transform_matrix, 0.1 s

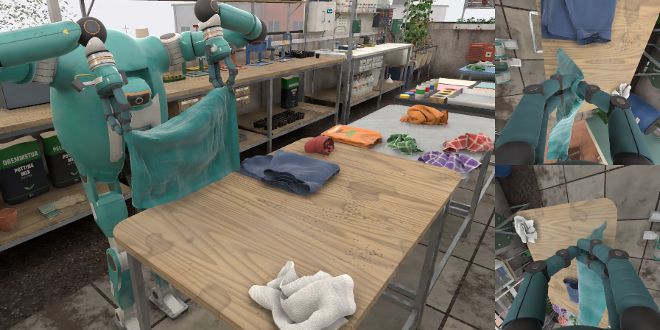R 434 -186 1067, 43 0 -90, -90 1 -43, 0, tips 0 -7 144, 12 8 146, -12 4 146. L 421 165 1108, 34 0 -94, 94 7 34, 0, tips 0 7 143, 12 -10 146, -12 -9 145. Base. Camera 1230 -560 1317, -65 65 -39, 71 70 -1
right matrix: -0.004 -0.902 0.431 0.434 -1.000 0.005 0.001 -0.186 -0.003 -0.431 -0.902 1.067; gripper: 0.000; thumb: 0.000 -0.007 0.144; index: 0.012 0.008 0.146; middle: -0.012 0.004 0.146
left matrix: -0.069 0.936 0.344 0.421 0.997 0.072 0.004 0.165 -0.021 0.344 -0.939 1.108; gripper: 0.000; thumb: 0.000 0.007 0.143; index: 0.012 -0.010 0.146; middle: -0.012 -0.009 0.145
base: 0.000 0.000 0.000

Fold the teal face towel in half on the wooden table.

right matrix: -0.004 -0.902 0.431 0.434 -1.000 0.006 0.001 -0.186 -0.003 -0.431 -0.902 1.067; thumb: 0.000 -0.006 0.144; index: 0.012 0.006 0.146
left matrix: -0.069 0.936 0.344 0.421 0.997 0.072 0.004 0.165 -0.021 0.343 -0.939 1.108; thumb: 0.000 -0.010 0.133; index: 0.012 0.007 0.137; middle: -0.012 0.007 0.138
